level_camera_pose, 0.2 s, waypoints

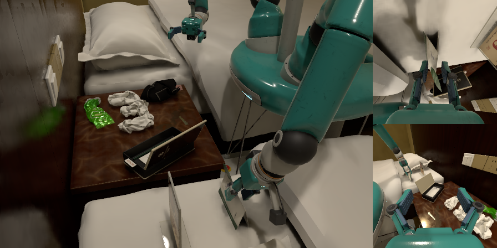R -9 373 1092, -27 7 -96, -96 -2 27, 96. L 118 544 518, -29 89 35, -95 -22 -24, 31. Camera 608, 0 56 83, 100 0 0
R498593523473507404404498527096 L530636380471589535405478476031

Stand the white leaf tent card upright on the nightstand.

L530636380470589535405478476000
